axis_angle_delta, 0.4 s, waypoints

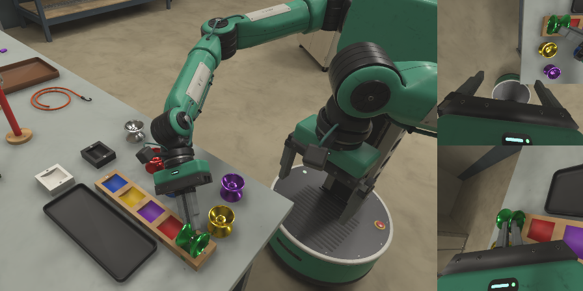R 824 -9 58, 32 77 -55, 58 -62 -52, 7. L 689 141 200, 0 0 -100, 0 -100 0, 110. Camera 1040 260 569, -54 -54 -65, -75 66 7

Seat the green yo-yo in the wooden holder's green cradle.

right position: 0.1 0.0 -0.2; rotation: -0.22 0.97 -0.11 0.5; gripper: 2.4
left position: 0.1 0.0 -0.1
